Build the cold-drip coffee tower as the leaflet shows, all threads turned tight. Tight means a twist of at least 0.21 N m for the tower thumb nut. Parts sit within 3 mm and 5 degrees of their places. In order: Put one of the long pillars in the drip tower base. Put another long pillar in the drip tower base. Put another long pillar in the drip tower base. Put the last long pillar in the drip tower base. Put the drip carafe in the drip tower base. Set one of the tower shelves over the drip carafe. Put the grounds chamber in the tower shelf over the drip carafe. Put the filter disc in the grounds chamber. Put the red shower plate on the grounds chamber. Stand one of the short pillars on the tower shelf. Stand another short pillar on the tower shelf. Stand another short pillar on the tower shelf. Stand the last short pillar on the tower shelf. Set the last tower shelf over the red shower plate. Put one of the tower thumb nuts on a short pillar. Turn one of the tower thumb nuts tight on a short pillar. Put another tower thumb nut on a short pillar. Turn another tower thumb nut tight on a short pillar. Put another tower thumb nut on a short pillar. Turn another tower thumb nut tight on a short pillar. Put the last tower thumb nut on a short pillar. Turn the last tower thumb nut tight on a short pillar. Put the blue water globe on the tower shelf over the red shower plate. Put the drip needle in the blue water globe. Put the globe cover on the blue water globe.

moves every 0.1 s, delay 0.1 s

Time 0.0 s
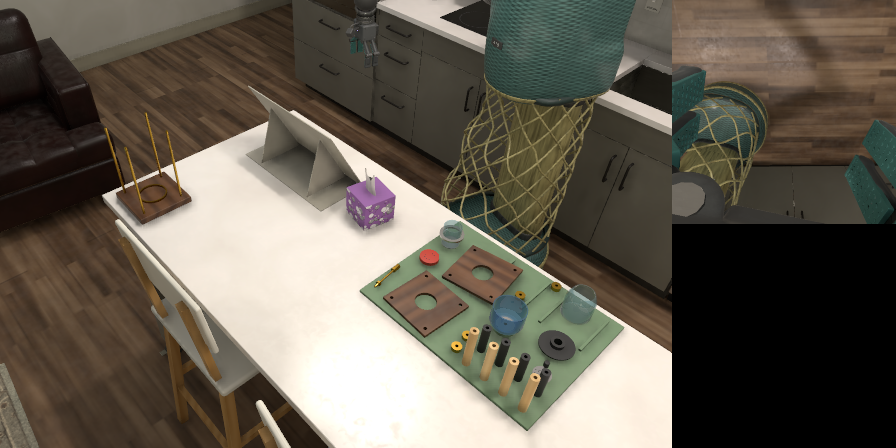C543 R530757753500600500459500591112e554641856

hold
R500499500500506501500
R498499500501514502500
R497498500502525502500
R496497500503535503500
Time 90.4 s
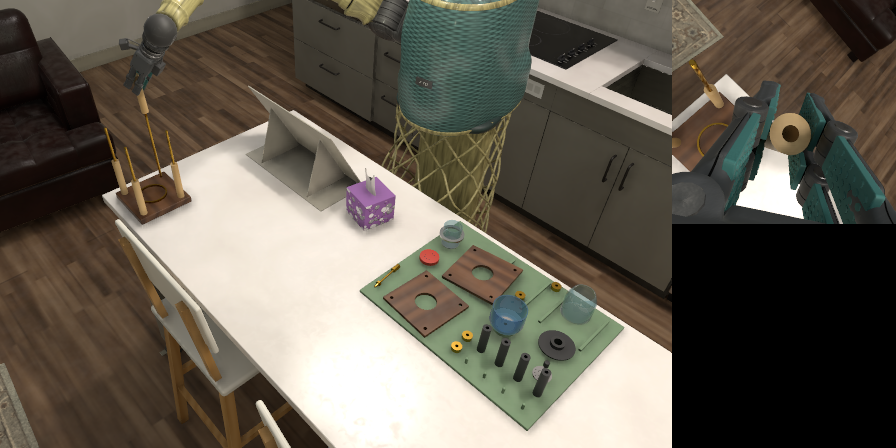C543 R354720640447582523533496594019e434647734

hold
hold
hold
R501502500
R501505500
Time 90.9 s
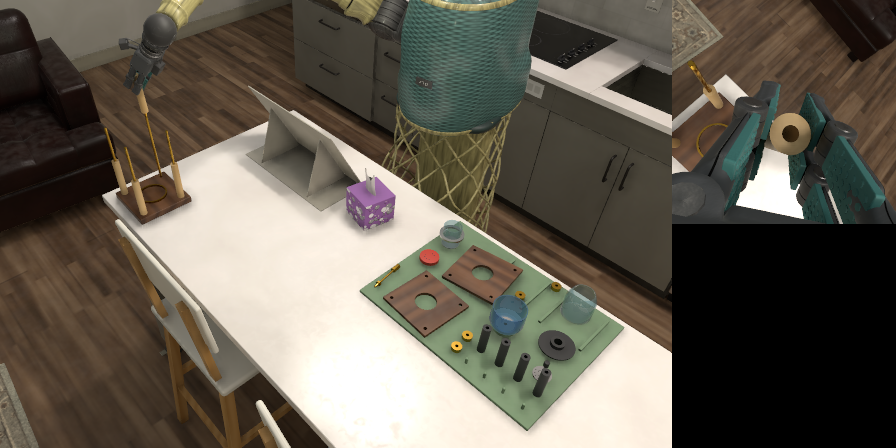C543 R353720641447582523533496594019e434647735

R501506499
R501506498
R501507498
R501507500
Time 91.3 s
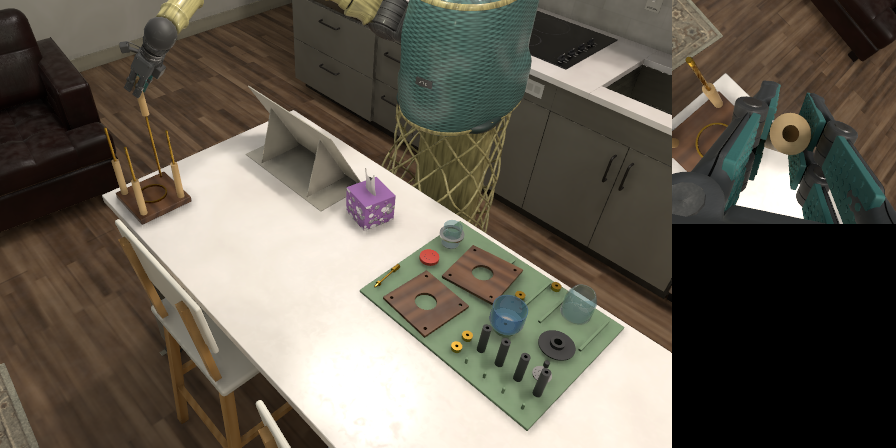C543 R353723640447582523533495594019e433648734

R502507503497500501500
R502507506494500502500
R502504505
hold
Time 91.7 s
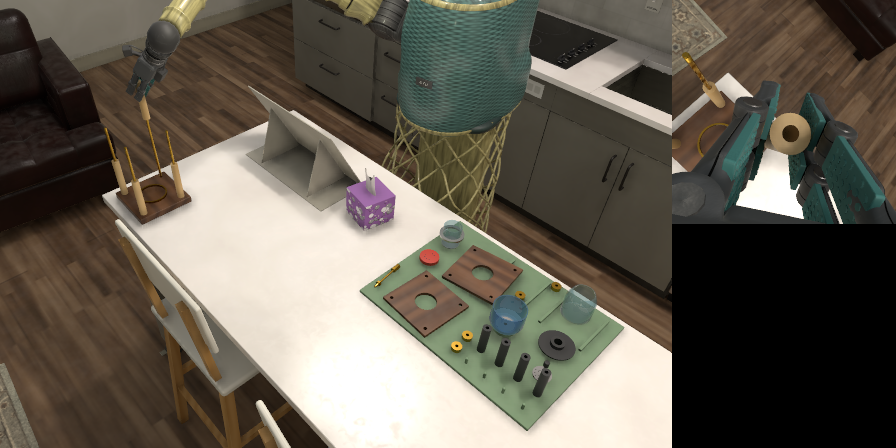C543 R354726642446582519533500594019e433649738

hold
R501510500
R501522501
R500535501
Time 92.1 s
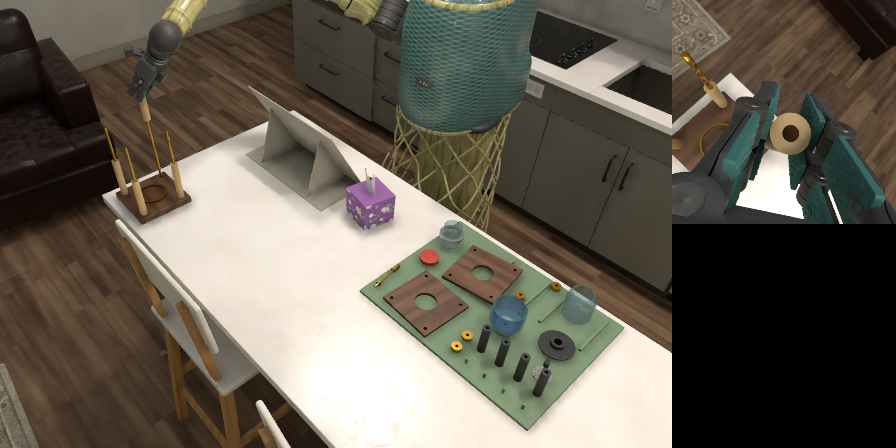C543 R354728642445582519533501594019e432650738

R500543500
R501546500
R501546500
R501546501
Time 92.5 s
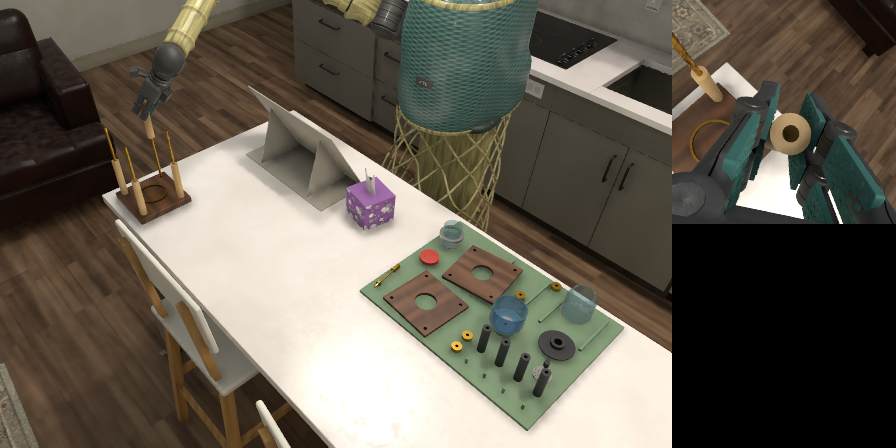C543 R354746642446582519533501594019e429656736

R501546501
R501547500
R501546500500500501500e493521487
R500541500e494519489
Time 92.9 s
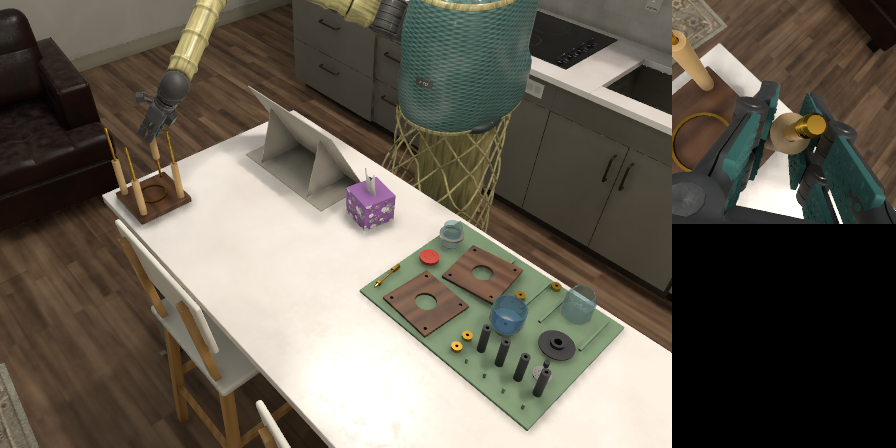C543 R354767642446582519534501594019e427663730

R500534500e495516490
R501524500
R501516500
R501508500
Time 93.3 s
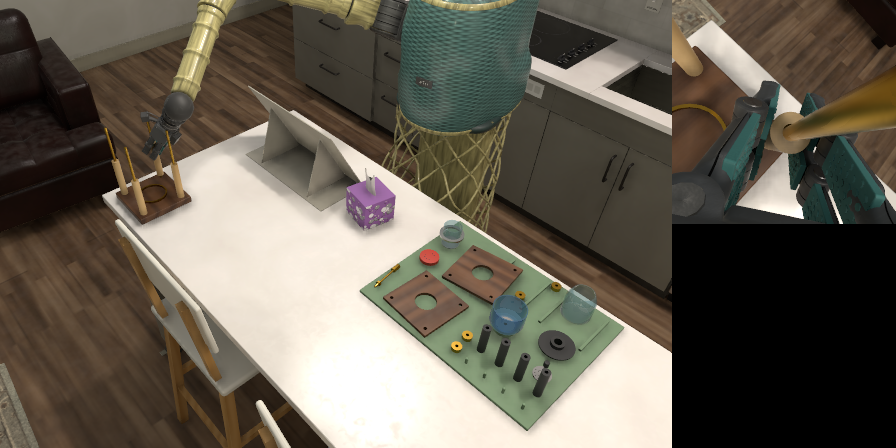C543 R354782642445581519533501594020e424670725

hold
hold
R501500500500500500520
hold
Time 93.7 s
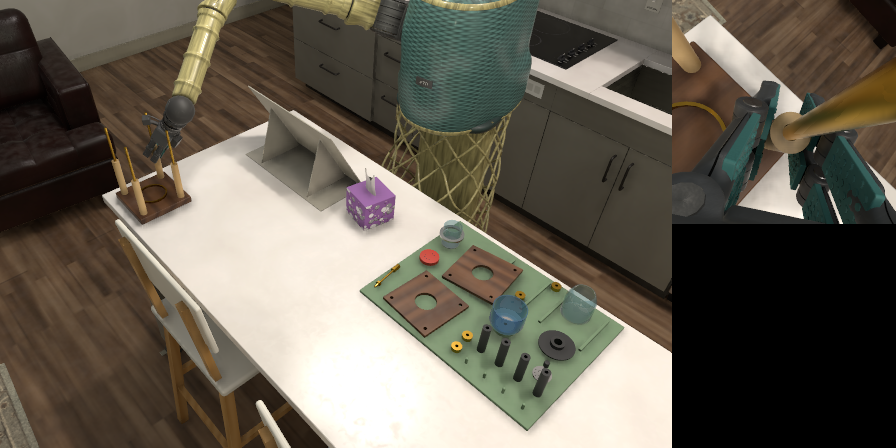C543 R354784642445581519533501594019e424671725

R500500500
hold
R501492500
R502480499
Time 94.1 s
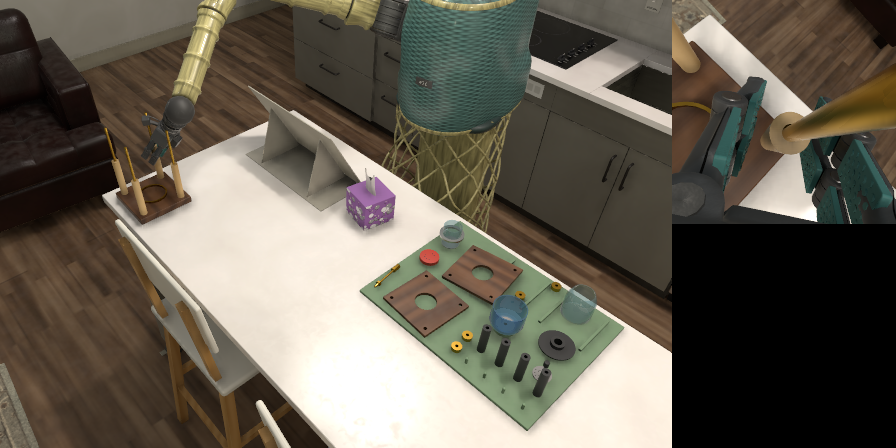C543 R354785642445581519533501594040e424671725

R503467499
R504457499
R504452499
R504450499
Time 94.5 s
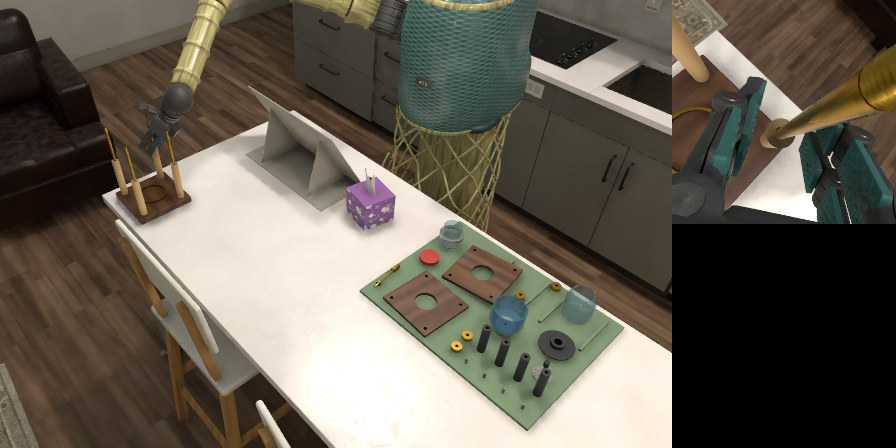C543 R355772642445581518533501594040e426665729

R504451499
R503451498e507484511
R509455493500500499540
R520461484500500497540
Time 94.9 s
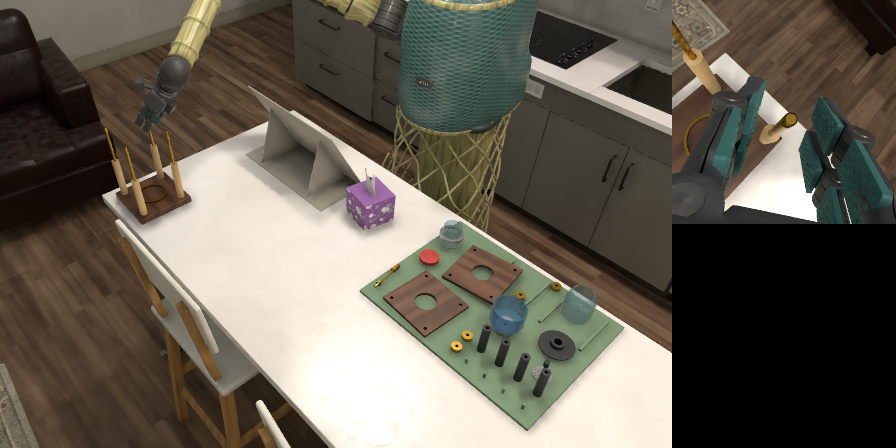C543 R356750641445581518533501594040e429657734

R531468473499500496540
R540475465499500495540
R544487462499499494500
R545502461498499494500
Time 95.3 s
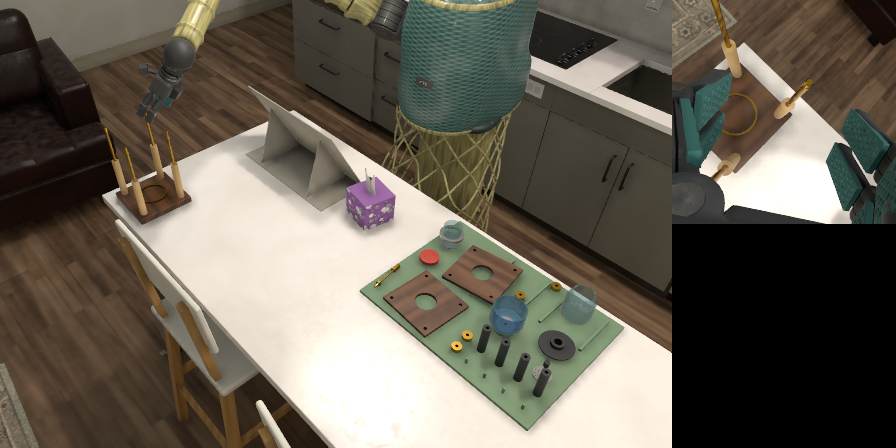C543 R368736631449585517533501594094e432650731

R545514460498499494500
R544520461498499494500
R544522460498499493500
R545522461498499493500
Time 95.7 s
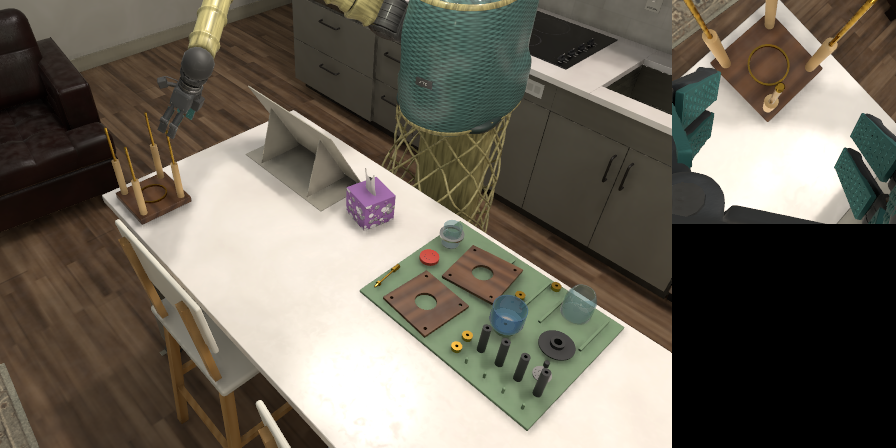C543 R388740614457589514531500595098e434648718

R544522461498499494500
R544522461498499494500
R544523462497499494500
R543522462497499494500
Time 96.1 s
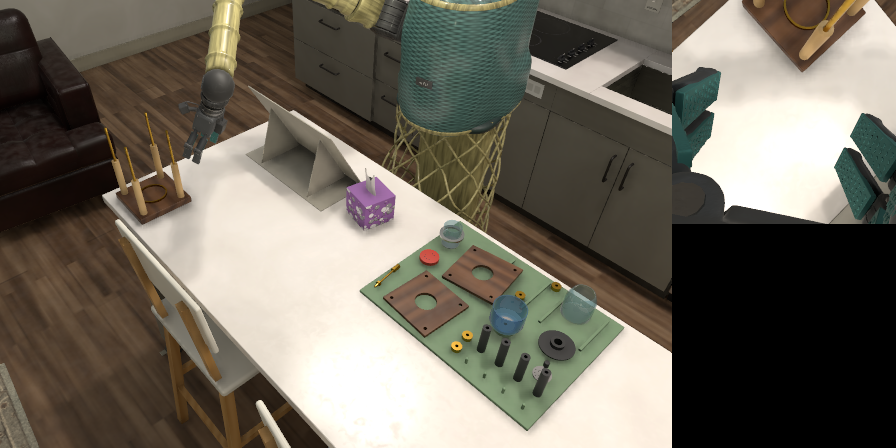C543 R407750596465593511530500595098e436651702

R541521465498499495500
R537519468499500497500
R530515474499500498500
R521510482
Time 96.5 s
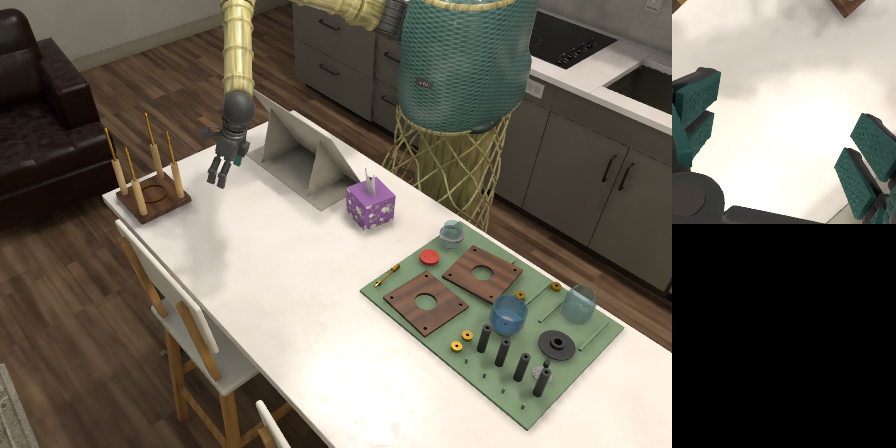C543 R425759581471595509529500596098e439655686

R511505491
R505502497
hold
hold
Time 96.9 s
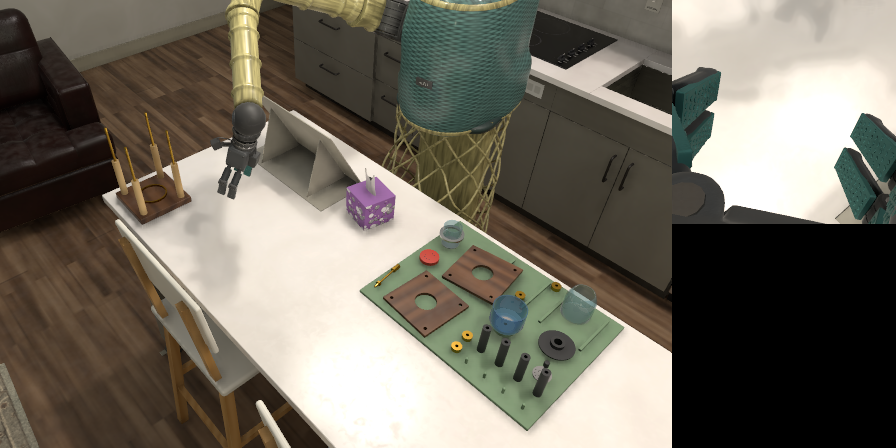C543 R431762575472596508530500596098e441656680

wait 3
R499500500
hold
hold
R500499500
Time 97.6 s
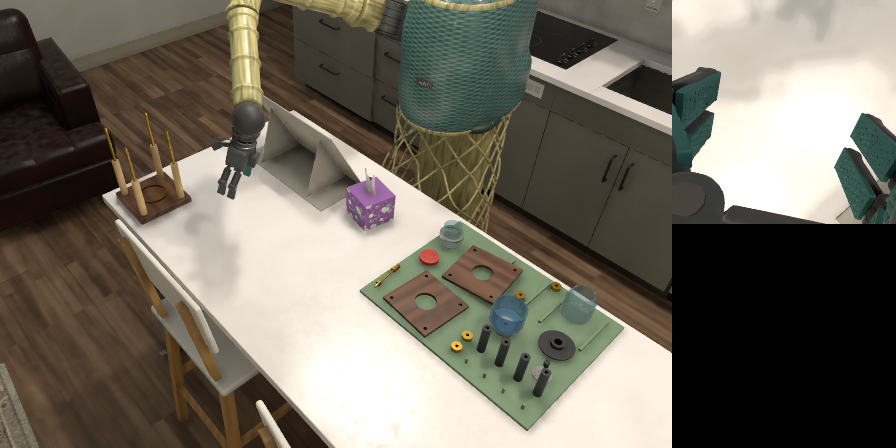C543 R431762575473596508529500596098e441657681

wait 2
R501500500 B500500505
B500500515
B500500527
R503500497 B500500538
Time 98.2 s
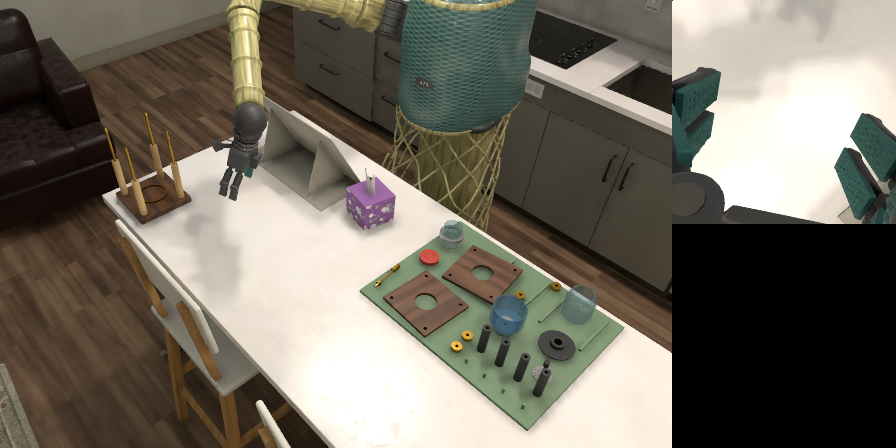C543 R433762572473596507527501596098e441657678

B500500548
B500500556
R501499499500499500500 B500500563
B500500569
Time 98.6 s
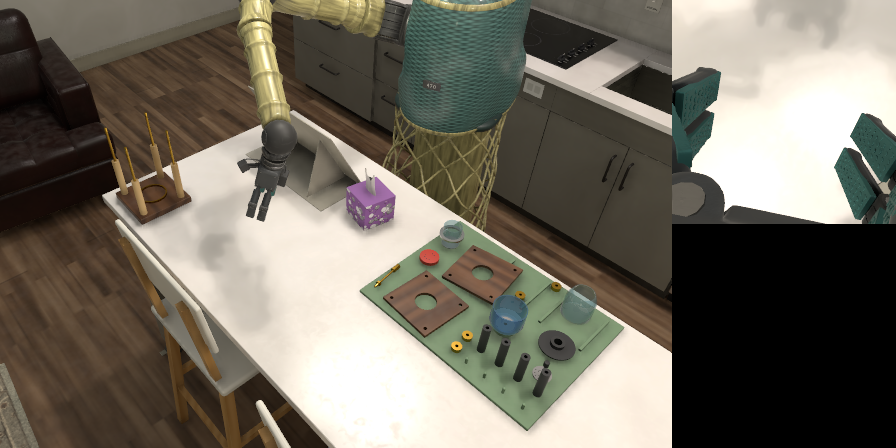C543 R456762549472596503514500599098e448657655

R502500499 B500500574
B500500577
B500500577
B500500576
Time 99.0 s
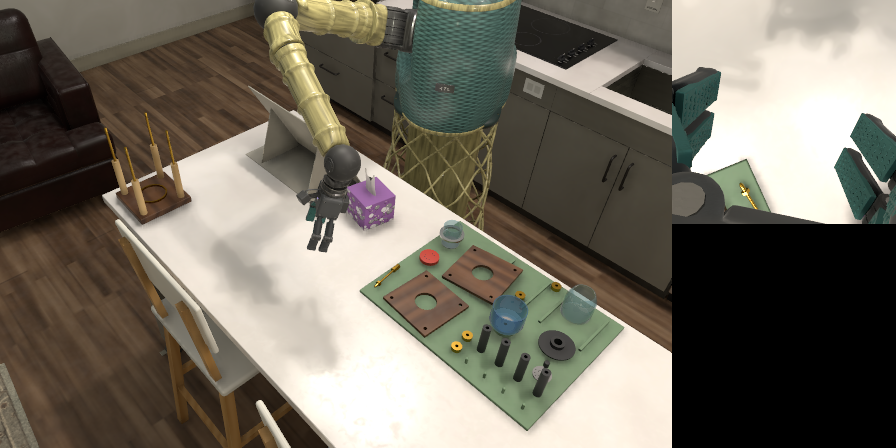C543 R496762520472596497490500600098e465657621

B500500574
B500500570
B500500564
R500499501 B500500557
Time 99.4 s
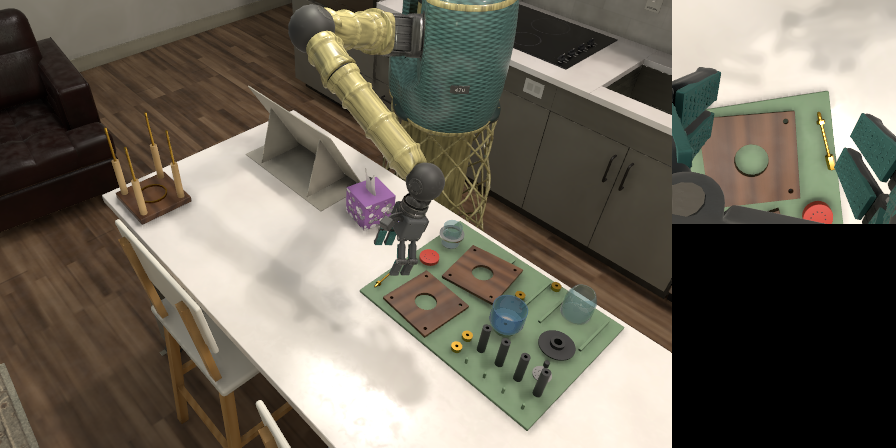C543 R543762500473596491468500595098e490657592

R499499501 B500500548
B500500538
R498500501 B500500528
B500500518
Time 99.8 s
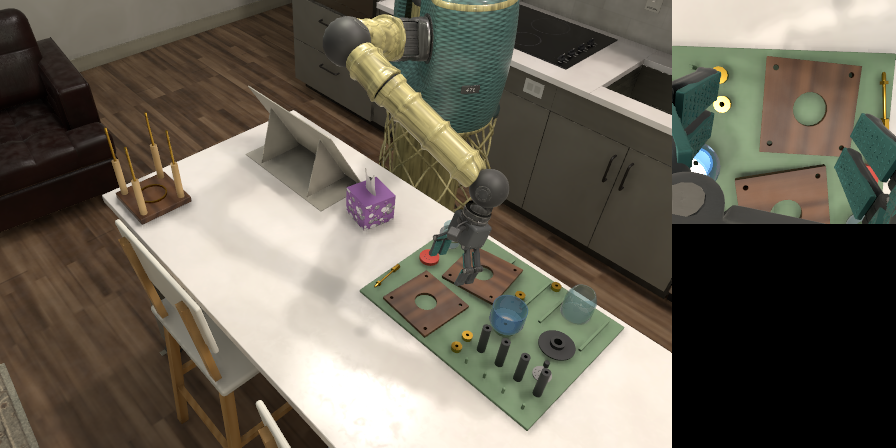C543 R575762494475596487454500589098e509657576

R498499501
R498499501500501500500
hold
hold
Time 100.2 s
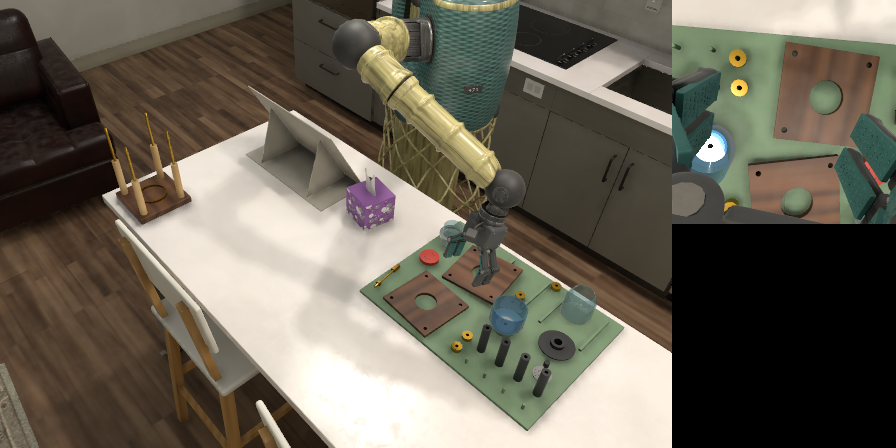C543 R582762493475596486452500588098e513657573

hold
hold
hold
R512502501501500499500
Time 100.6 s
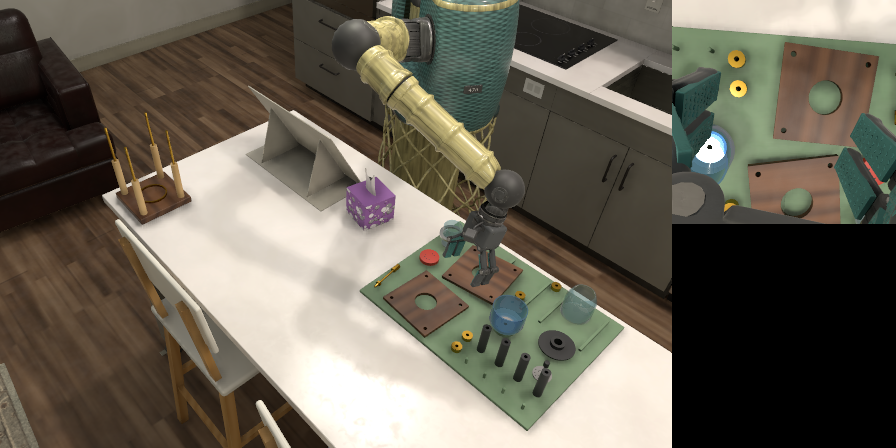C543 R581762493475596486452500588098e513657574

R526505502501500498500
R541509503502499496500
R552511504503499495500
R557512504503499495500
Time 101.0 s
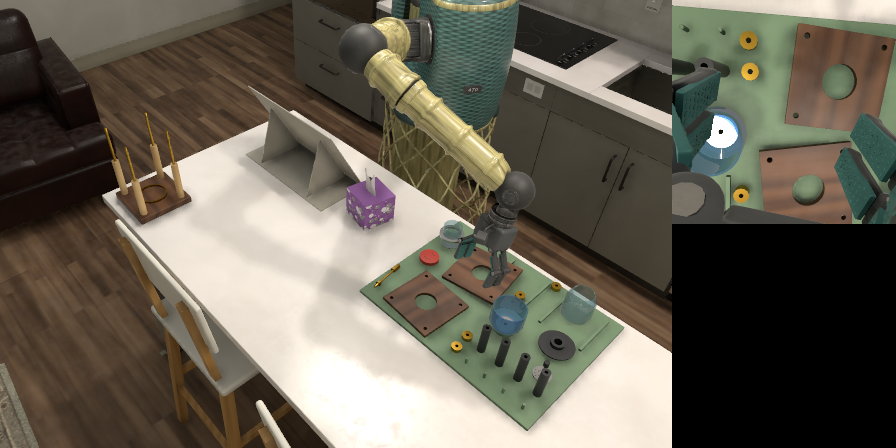C543 R592764494479597488452500588098e519659571

R559512504503499494500
R559512505503499494500
R558512505503499494500
R558512504502499494500
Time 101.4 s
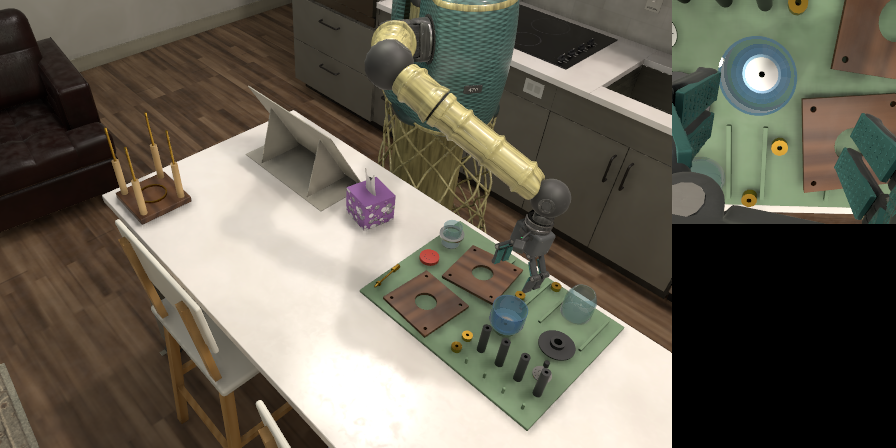C543 R617770496486599493451499587098e534666565

R558513504502499494500
R558513505503499494500
R558512505503499494500
R552510504e539516498
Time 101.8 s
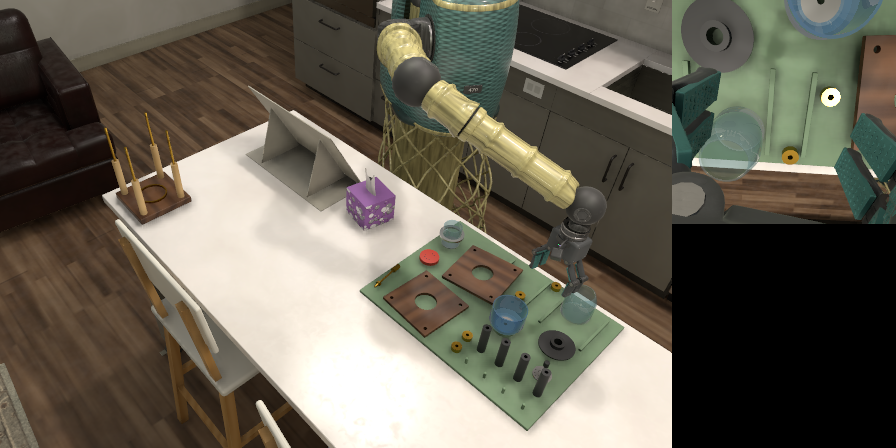C543 R643775497495600498450499586098e551675561

R544509503501500497500e535513500
R532506503
R520505502
R510501500
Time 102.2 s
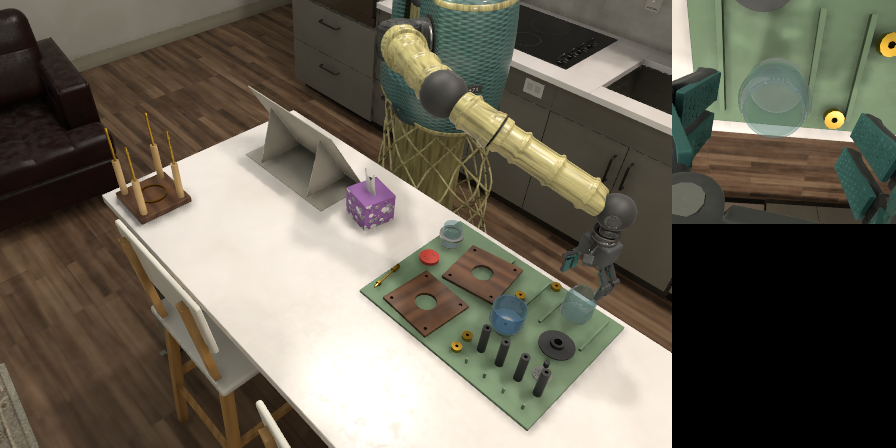C543 R663780499499600501449499586098e567682560

hold
hold
hold
hold
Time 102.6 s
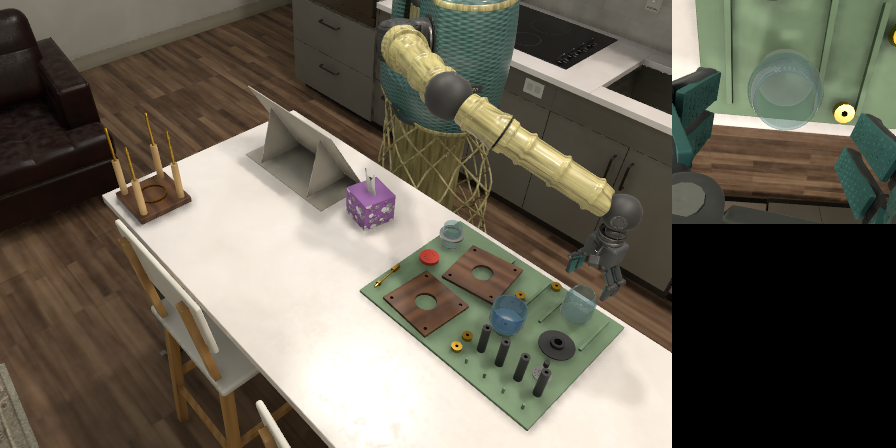C543 R665780499499600500449500586098e569683560

hold
R501501500
hold
R500500500
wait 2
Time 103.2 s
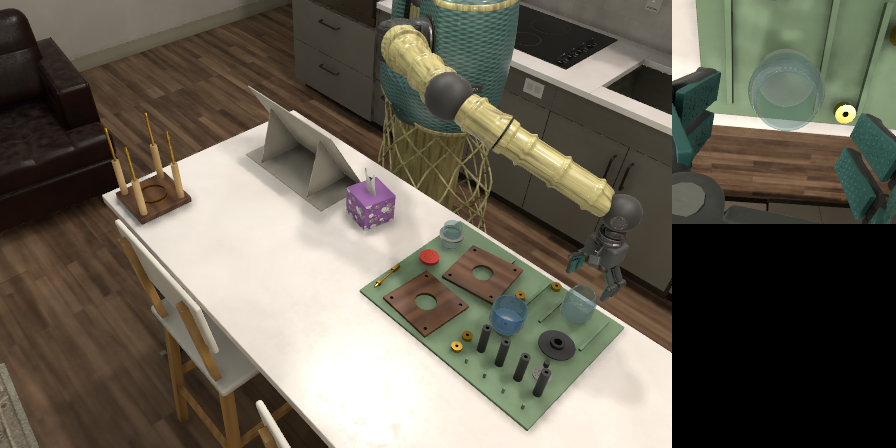C543 R665780499500600500449500586098e569683560

R499509501
R499520501
R498529500
R498531500
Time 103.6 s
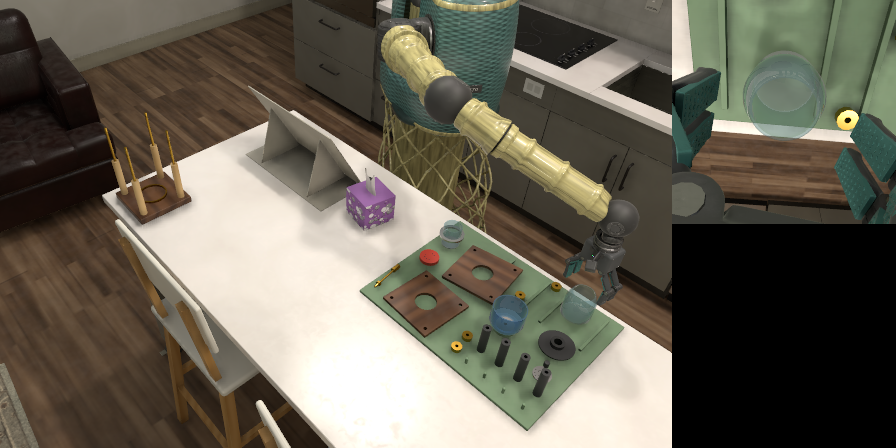C543 R665786499500600500449500586098e569685560

R499531501
R500528500
R500522500
R500516500
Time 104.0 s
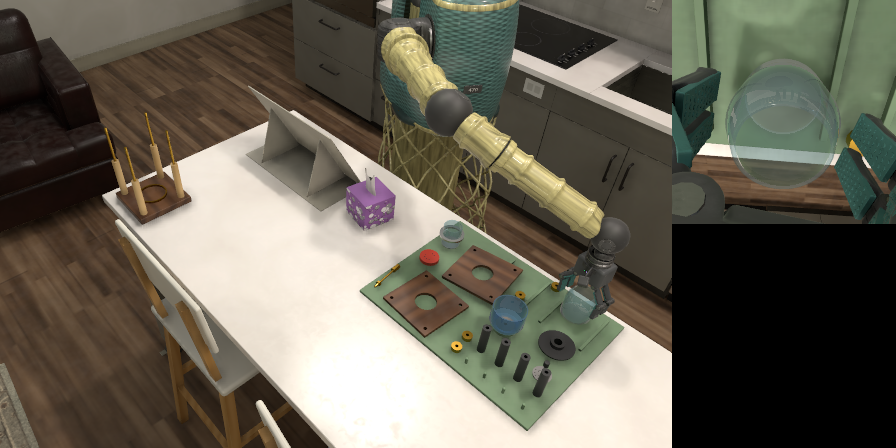C543 R664799499499600500449499586098e570694559

R500508500
hold
hold
R501499501500500499460
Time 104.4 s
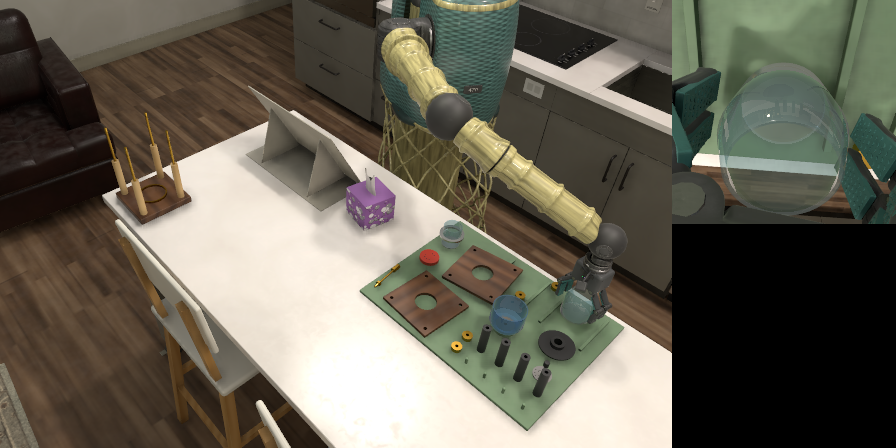C543 R664802499500600500449500586098e571696559

R500500501500500500460
R500500500500500500460
R501500500500500500460
R500500500500500500490
